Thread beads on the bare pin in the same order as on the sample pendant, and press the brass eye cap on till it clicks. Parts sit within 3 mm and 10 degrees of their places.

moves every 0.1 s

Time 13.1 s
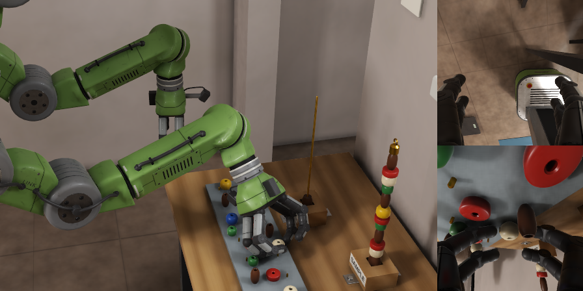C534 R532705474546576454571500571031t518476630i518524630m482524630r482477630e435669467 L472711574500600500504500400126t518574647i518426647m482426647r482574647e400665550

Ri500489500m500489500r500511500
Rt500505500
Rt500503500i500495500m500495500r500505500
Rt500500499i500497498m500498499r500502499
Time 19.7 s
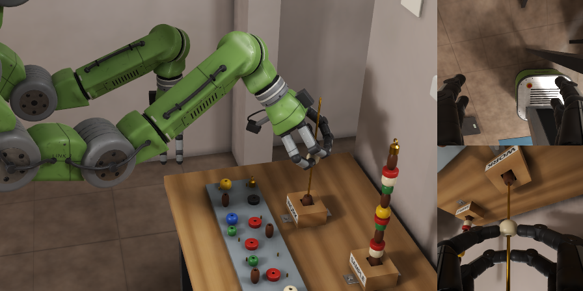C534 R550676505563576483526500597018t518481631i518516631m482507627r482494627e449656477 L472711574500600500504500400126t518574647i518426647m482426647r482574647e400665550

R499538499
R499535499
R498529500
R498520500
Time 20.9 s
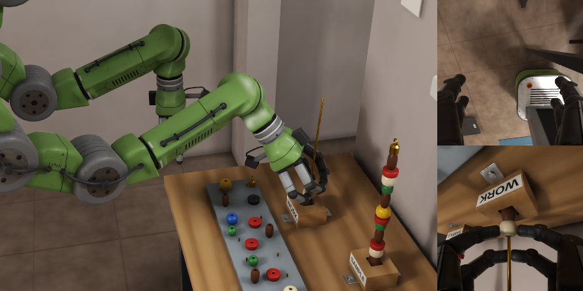C534 R549694505563576483526500597019t518481631i518516631m482507628r482493628e445662475 L472711574500600500504500400126t518574647i518426647m482426647r482574647e400665550

Rt500499500i500501500m500501500r500499500
Rt500498500i500502500m500502500r500498500
Rt500498500i500502500m500503500r500497500
Rt500495500i500505499m500508500r500492500
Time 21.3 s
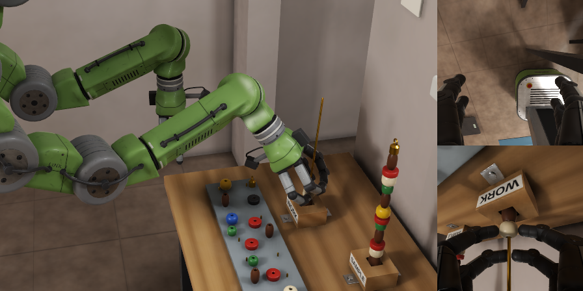C534 R549695505563576483526500597024t518478631i518519631m482510628r482491628e445662475 L472711574500600500504500400126t518574647i518426647m482426647r482574647e400665550

Rt500493500i500508500m500514502r500486502
Rt500497499i500506499m500513502r500487502
Ri500503500m500509502r500491502
Rt500502500
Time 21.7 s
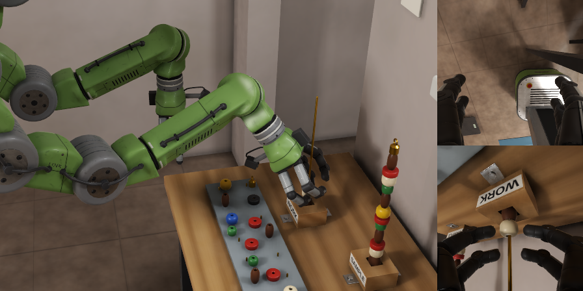C534 R549695505563576483526500597035t518474630i518525631m482523630r482477630e445662475 L472711574500600500504500400126t518574647i518426647m482426647r482574647e400665550

Rm500502501r500498501
hold
hold
Rr500499500
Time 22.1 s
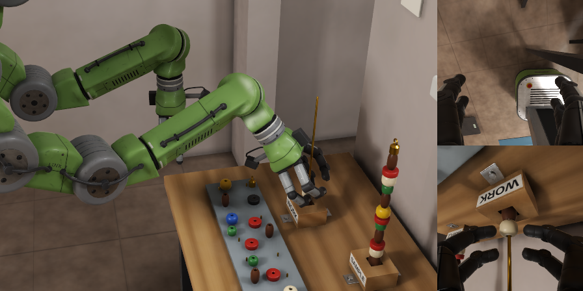C534 R550695505563576483526500597034t518475631i518525631m482524630r482476630e445662475 L472711574500600500504500400126t518574647i518426647m482426647r482574647e400665550

hold
hold
R491499502
R481499504
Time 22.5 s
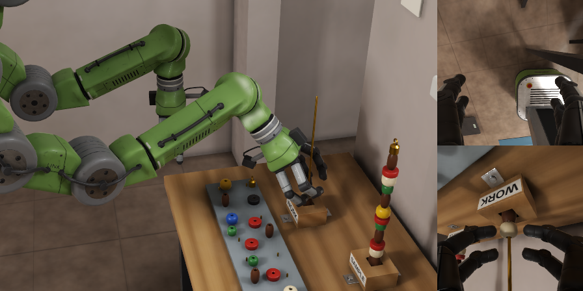C534 R547694506563576483526500597033t518475631i518525631m482524630r482475630e444662475 L472711574500600500504500400126t518574647i518426647m482426647r482574647e400665550

R468499503
R461499499
R468501481
R480502461
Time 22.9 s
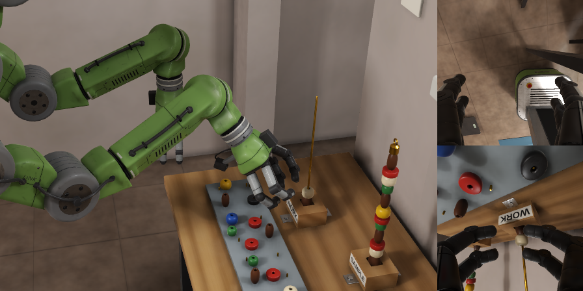C534 R533695501564575484525500597033t518475631i518525631m482524630r482475630e434668470 L471711574500600500504500400126t518574647i518426647m482426647r482574647e400665550

R489502449
R494501446
R495501446
R495501447
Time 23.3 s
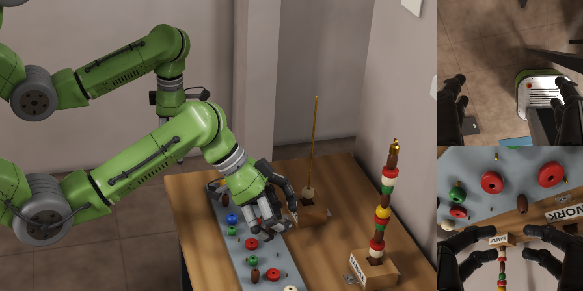C534 R531695477563576484525499597033t518475631i518525631m482524630r482475630e425671459 L472711574500600500504500400126t518574647i518426647m482426647r482574647e400665550

R495501449
R496501454
R497501464
R497500476
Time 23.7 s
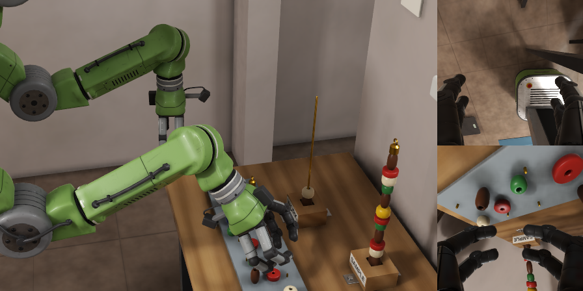C534 R530696460563576484525500597033t518475631i518525631m482524630r482475630e419673454 L472711574500600500504500400126t518574647i518426647m482426647r482574647e400665550

R498500489
R499499497
hold
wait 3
R500500500
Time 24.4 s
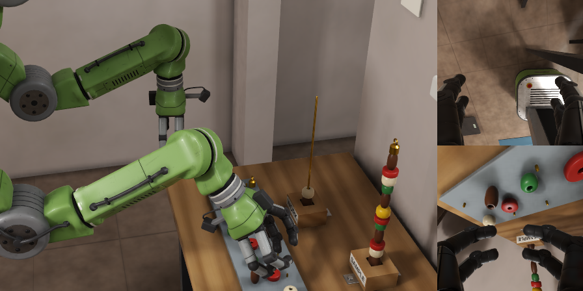C534 R529696458563576483526500597033t518475631i518525631m482524630r482475630e418673453 L472711574500600500504500400126t518574647i518426647m482426647r482574647e400665550

hold
hold
hold
R499505500
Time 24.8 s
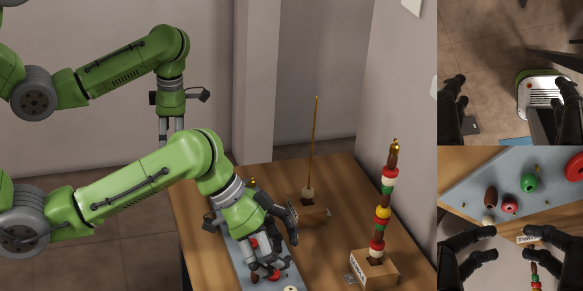C534 R530696458563575483526500597033t518475631i518525631m482524630r482475630e418673453 L472711574500600500504500400126t518574647i518426647m482426647r482574647e400665550

R499512501
R499517501
R499518500
R499515499
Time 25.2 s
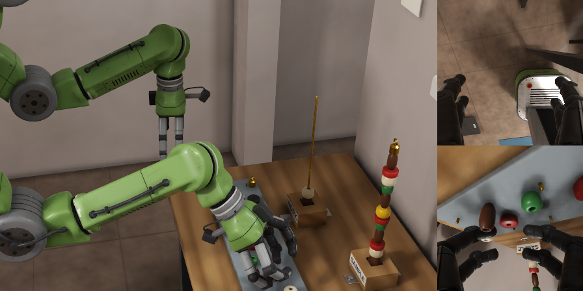C534 R530704458563576483526500597033t518475631i518525631m482524630r482475630e417674453 L472711574500600500504500400126t518574647i518426647m482426647r482574647e400665550

R499510499
R499504500
hold
hold
Rt500503500i500497500m500497500r500503500
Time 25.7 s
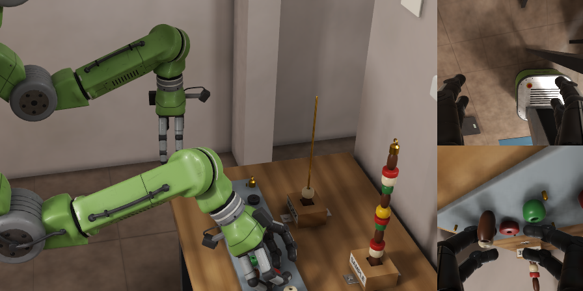C534 R530705458563575483526500597033t518476631i518525631m482524630r482475630e416675453 L472711574500600500504500400126t518574647i518426647m482426647r482574647e400665550

Rt500509500i500492500m500492500r500508500
Rt500503500i500497500m500497500r500503500
Rt500502498i500493497m500495498r500505498
Rt500506496i500487494m500489494r500511494
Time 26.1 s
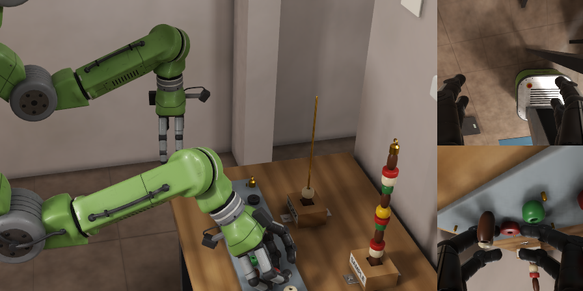C534 R529706458563576483526500597023t518481630i518519630m482518629r482482629e416675453 L472711574500600500504500400126t518574647i518426647m482426647r482574647e400665550

Rt500512493i500480489m500482490r500518490
R500498500t500508496i500488494m500490495r500510495
R499491500t500504498i500495498m500502502r500497502
R499483501m500506504r500494504
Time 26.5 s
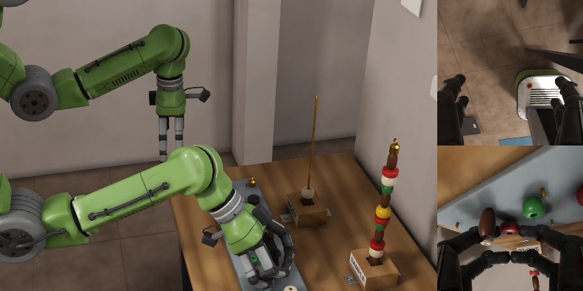C534 R529703458563576483526500597021t518481629i518518629m482509625r482490625e416675453 L472711574500600500504500400126t518574647i518426647m482426647r482574647e400665550

R501471507i500494498
R503461515t500508498i500489497m500498500r500503500
R504457524t500509498i500488496m500495499r500505499
R504458530t500510497i500486495m500493498r500507498
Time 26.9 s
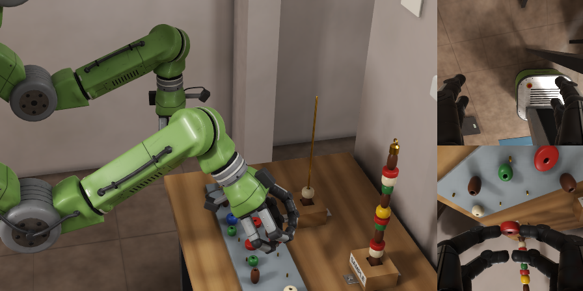C534 R531687466564575483526500597020t518483631i518519630m482508626r482491626e422671455 L472711574500600500504500400126t518574647i518426647m482426647r482574647e400665550

R505458533t500511495i500484493m500494498r500506498
R505458533t500511494i500483491m500495498r500505498
R504457533t500507496i500488495m500501501r500499501
R504458533t500505497i500491496m500504502r500496502
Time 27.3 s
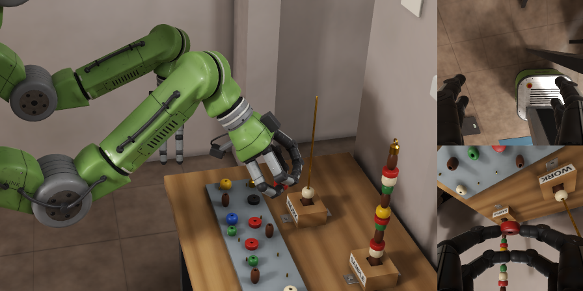C534 R533669481563575483526500597020t518483631i518519631m482507626r482493626e433664463 L472711574500600500504500400126t518574647i518426647m482426647r482574647e400665550

R505458532t500504498i500492497m500505502r500495502
R505458532i500493497r500496502
R504458533
R504458532
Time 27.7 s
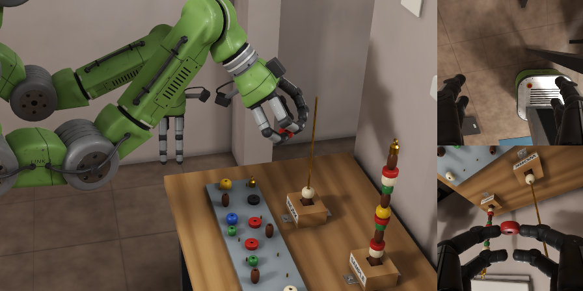C534 R535651496563576483526500597020t518482631i518519631m482511628r482488628e443653473 L472711574500600500504500400126t518574647i518426647m482426647r482574647e400665550

R507458531i500492496
R511461528
R519472518t500506497m500499500r500501499
R527484507t500507497i500491496m500498499r500502499
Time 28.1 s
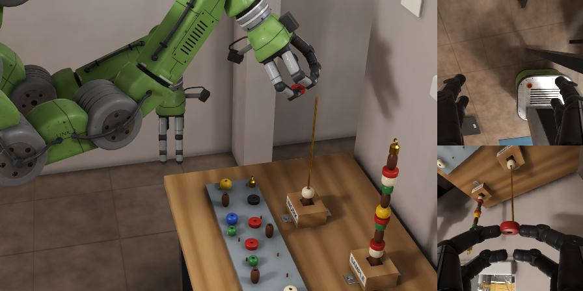C534 R542637506563576482526501597020t518482631i518519631m482511628r482489628e452639483 L472711574500600500504500400126t518574647i518426647m482426647r482574647e400665550

R526494498t500508496i500488495m500496498r500504498
R520500494t500509495i500486494m500495497r500505497
R510501495t500510495i500485493m500495497r500505497
R503500497t500511494i500484492m500496498r500504497
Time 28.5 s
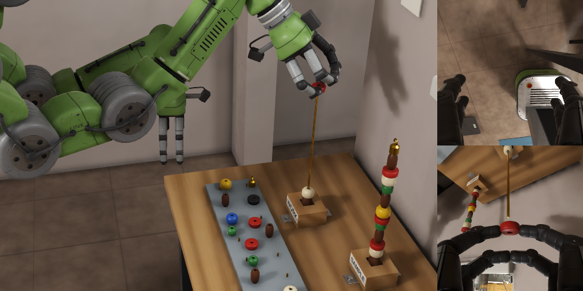C534 R550636505563576483526500597020t518482631i518518631m482506625r482493626e458636483 L472711574500600500504500400126t518574647i518426647m482426647r482574647e400665550

Rt500509496i500486494m500499500r500501500
Rt500505497i500492496m500504502r500496502
Rt500505498i500493497m500505503r500495503
hold
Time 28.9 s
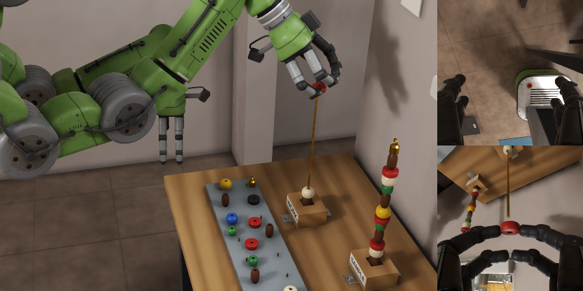C534 R550636505563576483526500597020t518482631i518519631m482510628r482490628e458636483 L472711574500600500504500400126t518574647i518426647m482426647r482574647e400665550

hold
R498499498
hold
hold
hold
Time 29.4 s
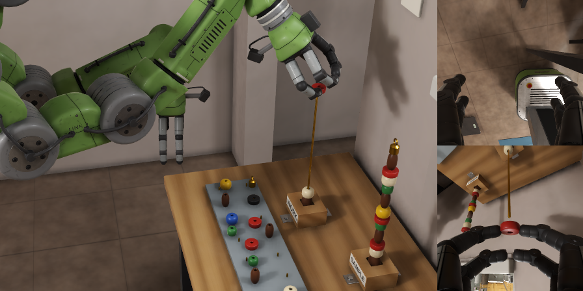C534 R549636505563576483526500597020t518482631i518519631m482511628r482488628e458636483 L472711574500600500504500400126t518574647i518426647m482426647r482574647e400665550

R499504499
R499508498
R499508498
R499506499
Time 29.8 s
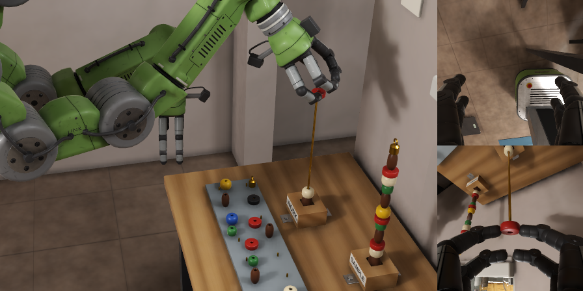C534 R549639504563576483526500597020t518482631i518519631m482511628r482488628e457638482 L472711574500600500504500400126t518574647i518426647m482426647r482574647e400665550

R498504499
hold
hold
hold
hold
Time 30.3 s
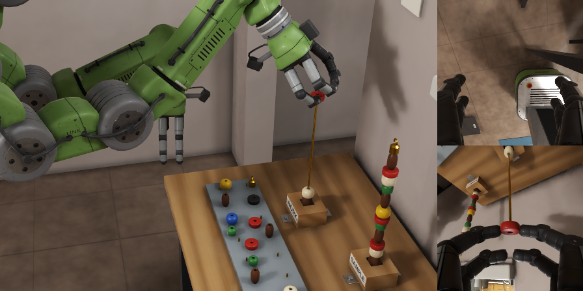C534 R549640504563576483526500597020t518482631i518519631m482511628r482488628e457639482 L472711574500600500504500400126t518574647i518426647m482426647r482574647e400665550

R499508499
R499517499
R499528499
R499536499
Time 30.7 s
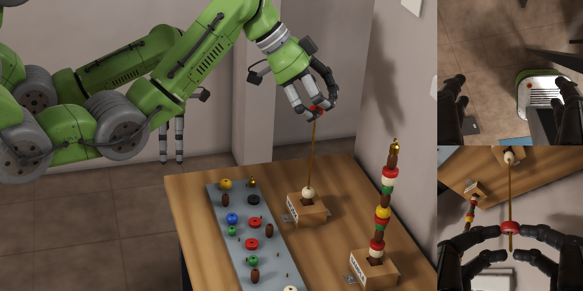C534 R549650504563576483526500597020t518482631i518519631m482511628r482488628e455643481 L472711574500600500504500400126t518574647i518426647m482426647r482574647e400665550

R499540499
R499541499
R499541499
R499541499
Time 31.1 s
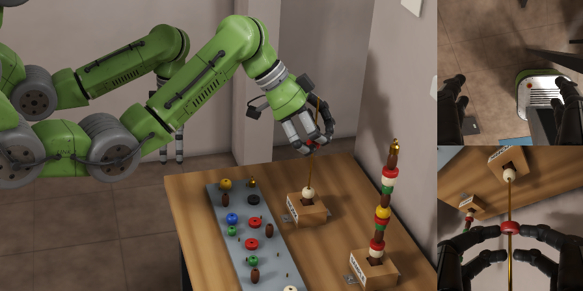C534 R549668504563576483526500597020t518482631i518519631m482511628r482488628e451653479 L472711574500600500504500400126t518574647i518426647m482426647r482574647e400665550

R499541499
R499540499
R499537499t500506497i500492497m500499500r500501500
R498533499t500507496i500490496m500498499r500502499
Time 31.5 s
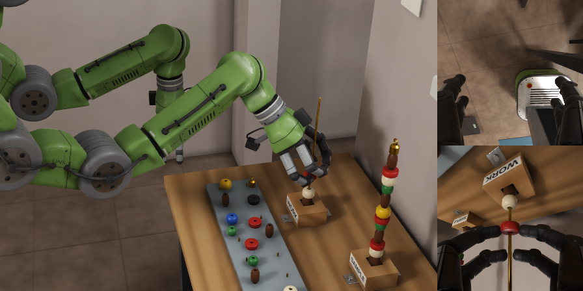C534 R549685504563576483526500597020t518482631i518519631m482511628r482489628e447660476 L472711574500600500504500400126t518574647i518426647m482426647r482574647e400665550

R498523500i500489495m500497498r500503498
R499512500t500505498i500492497m500500499r500500499
R499504499m500501500r500499500
R499501499i500491497
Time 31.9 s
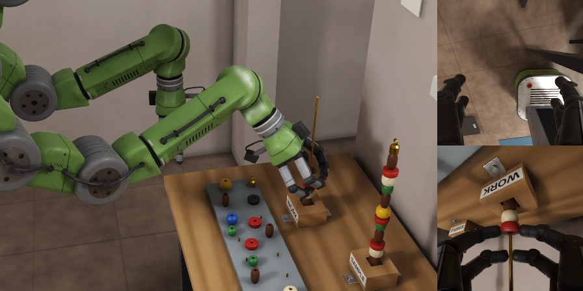C534 R549691504563576483526500597020t518482631i518519631m482510627r482489627e446663475 L472711574500600500504500400126t518574647i518426647m482426647r482574647e400665550

Rt500506497i500491496
hold
Rt500505498i500493497
Rt500501499i500497499
Rt500499500i500501500
Rt500499500i500501500m500502500r500498500
Rt500498500i500502500m500503500r500497500
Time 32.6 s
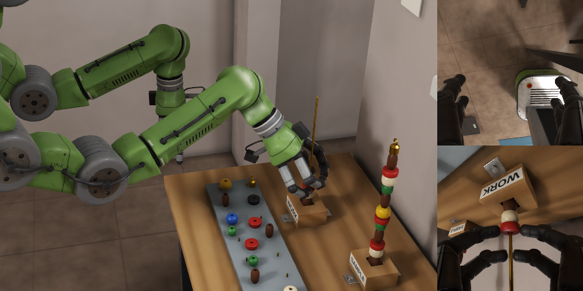C534 R549691504563576483526500597024t518481631i518521631m482511627r482488627e446663475 L472711574500600500504500400126t518574647i518426647m482426647r482574647e400665550

Rt500497500i500502500m500503500r500497500
Rt500494501i500505500m500508501r500493501
Rt500496500m500509502r500491502
Ri500502499m500508502r500492502
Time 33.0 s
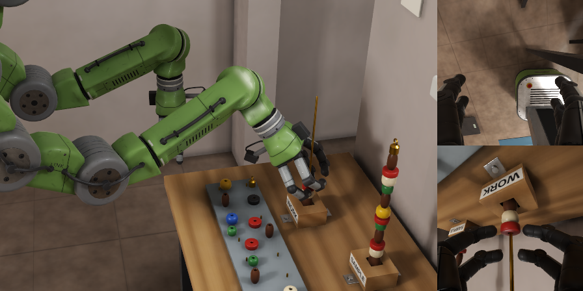C534 R549691504563576483526500597033t518476631i518525631m482519629r482481629e446663475 L472711574500600500504500400126t518574647i518426647m482426647r482574647e400665550

Rt500500499m500506502
Rr500497501
Ri500499500r500498501
hold
hold
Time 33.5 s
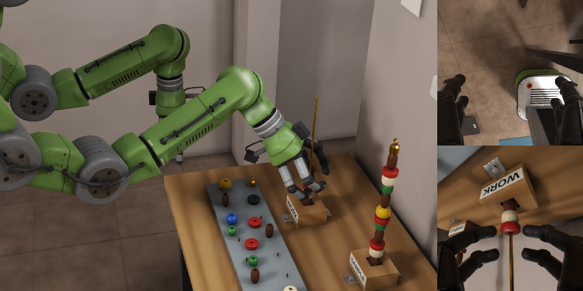C534 R549691504563576483526500597032t518476630i518524631m482524630r482476630e446663475 L472711574500600500504500400126t518574647i518426647m482426647r482574647e400665550

R492499501
R483499504
R471500505
R464500502
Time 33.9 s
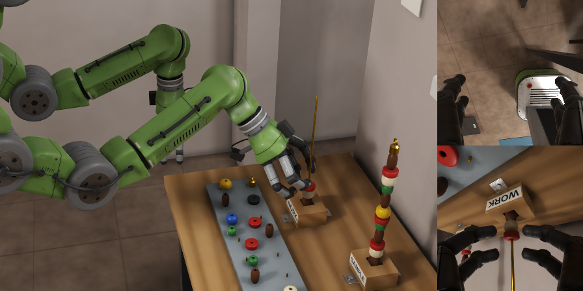C534 R540691506563575483526500597032t518476630i518524631m482524630r482476630e441665474 L472711574500600500504500400126t518574647i518426647m482426647r482574647e400665550

R466504487
R474509470
R484511460
R491510459
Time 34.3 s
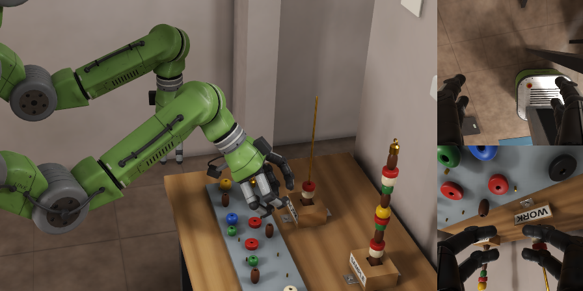C534 R531694493564575484525499597032t518476630i518524631m482524630r482476630e430671466 L472711574500600500504500400126t518574647i518426647m482426647r482574647e400665550

R494508467
R496504479
R498501490
hold
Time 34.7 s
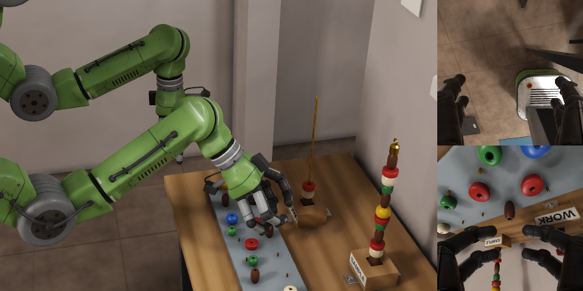C534 R529696485563576483526500597032t518476630i518524631m482524630r482476630e425673461 L472711574500600500504500400126t518574647i518426647m482426647r482574647e400665550

hold
hold
hold
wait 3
R499508500t500502500i500499500m500499500r500501500
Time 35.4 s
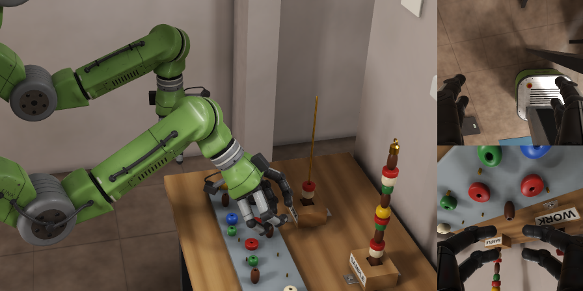C534 R530696485563575483526500597032t518476630i518524631m482524630r482476630e425673461 L472711574500600500504500400126t518574647i518426647m482426647r482574647e400665550

R498516500t500504499i500494498m500495498r500505498
R498518500t500503500i500498500m500498500r500502500
R499516500t500502499i500497499m500497499r500503499
R500508500t500506497i500490496m500490496r500510496
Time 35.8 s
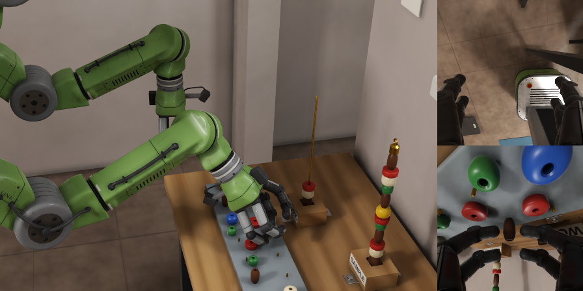C534 R529704486563576483526500597024t518480630i518520630m482520629r482480629e424674460 L472711574500600500504500400126t518574647i518426647m482426647r482574647e400665550

R499502500t500499500i500499500m500500501r500501500
Rt500504499i500493498m500494498r500506498
Rt500498502i500505503m500504503r500496503
Rt500501501i500500502m500500502r500500502
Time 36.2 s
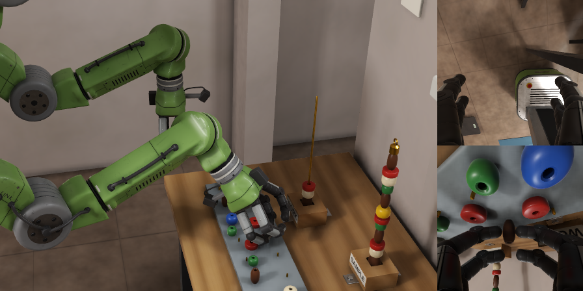C534 R529704486563576483526500597018t518482629i518516629m482517629r482484629e424675460 L472711574500600500504500400126t518574647i518426647m482426647r482574647e400665550

Rt500504501i500498502m500498502r500502502
Rt500505501m500496501r500504501
Rt500505500i500495500m500495500r500504500
Rt500499500i500501500m500495500r500505500
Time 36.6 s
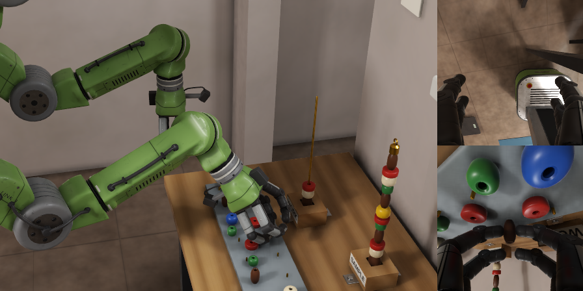C534 R529704486563576483526500597012t518486631i518514631m482513631r482487630e424675460 L472711574500600500504500400126t518574647i518426647m482426647r482574647e400665550

Ri500501500m500495500r500505500
Rm500495500r500505500
Rm500495500r500505500
Rm500495500r500505500
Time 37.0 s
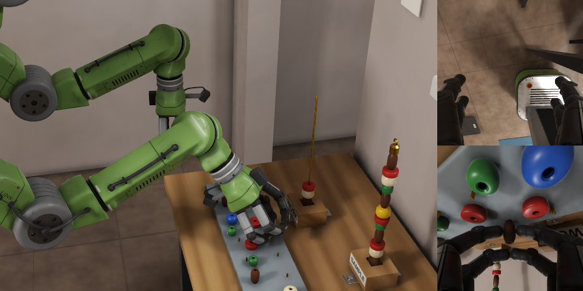C534 R529704486563576483526500597015t518484630i518515631m482507631r482493631e424675460 L472711574500600500504500400126t518574647i518426647m482426647r482574647e400665550

Rt500504499i500495498m500496498r500503498
Rt500510496i500487493m500489493r500510493
Rt500501500i500499499m500498499r500501499
Rt500505497i500493496m500492495r500508496
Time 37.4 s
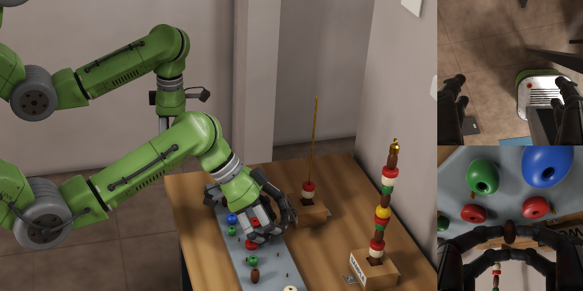C534 R529704486563576483526500597012t518486630i518514630m482506630r482493630e424675460 L472711574500600500504500400126t518574647i518426647m482426647r482574647e400665550

Rt500510494i500485491m500485490r500515490
R499498499t500513492i500480488m500481486r500520486
R499492499i500481489
R500483500t500513493m500481487r500519487
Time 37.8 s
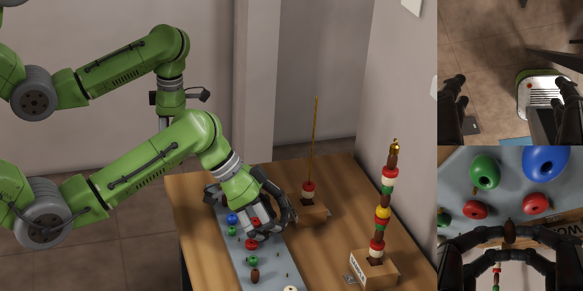C534 R529702486563576483526500597010t518487629i518513630m482505630r482495629e424674460 L472711574500600500504500400126t518574647i518426647m482426647r482574647e400665550

R501471504i500481489
R502460508
R504454512
R505451516
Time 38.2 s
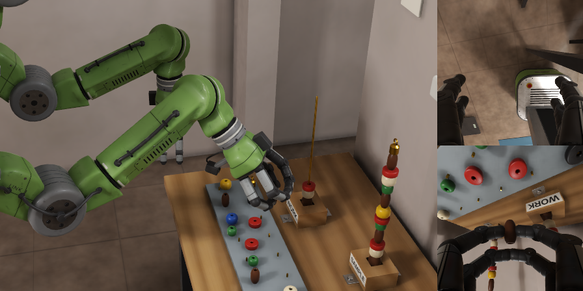C534 R531684490564575483526500597009t518488630i518513630m482505630r482495629e429670464 L472711574500600500504500400126t518574647i518426647m482426647r482574647e400665550

R506450518
R506449517
R505449517
R505450517
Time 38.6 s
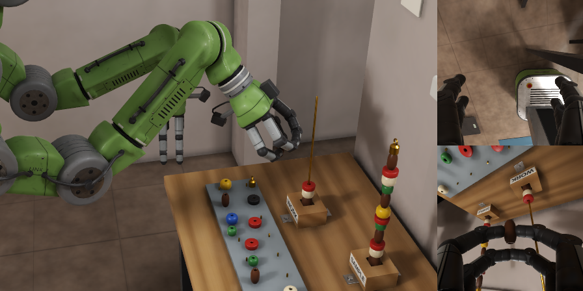C534 R533662498563575483526500597009t518488630i518513630m482505630r482495629e439660472 L472711574500600500504500400126t518574647i518426647m482426647r482574647e400665550

R505450517
R506450517
R508451515
R512456513
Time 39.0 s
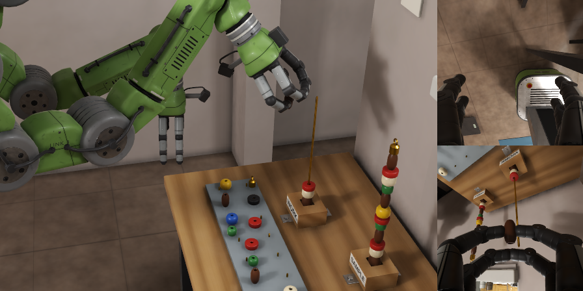C534 R537641505563576483526500597009t518488630i518513630m482505630r482495629e449646481 L472711574500600500504500400126t518574647i518426647m482426647r482574647e400665550

R520468507
R527482499
R526494495
R520499494
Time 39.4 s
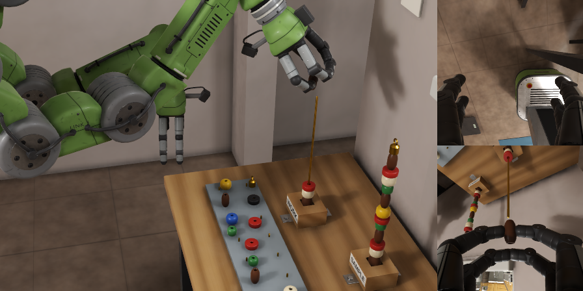C534 R548634506563576483526501597009t518488630i518513630m482505630r482495629e458636484 L472711574500600500504500400126t518574647i518426647m482426647r482574647e400665550

R510501495
hold
hold
hold
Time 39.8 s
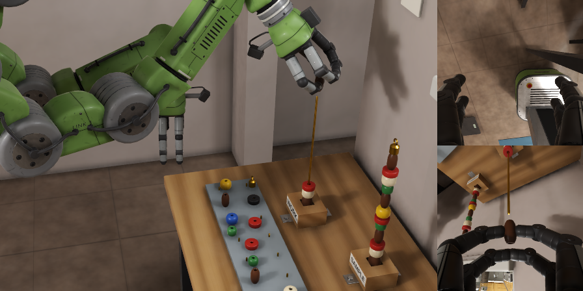C534 R549635505563576483526500597009t518488630i518513630m482505630r482495629e459636484 L472711574500600500504500400126t518574647i518426647m482426647r482574647e400665550

R499504499
R499507498
R499507498
R499505498
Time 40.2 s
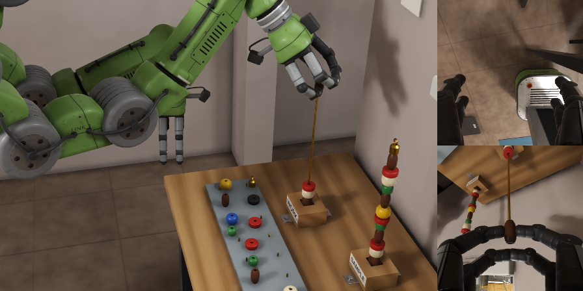C534 R549638505563576483526500597009t518488630i518513630m482505630r482495629e459638483 L472711574500600500504500400126t518574647i518426647m482426647r482574647e400665550

R499504499
R499503499
R499502499
hold
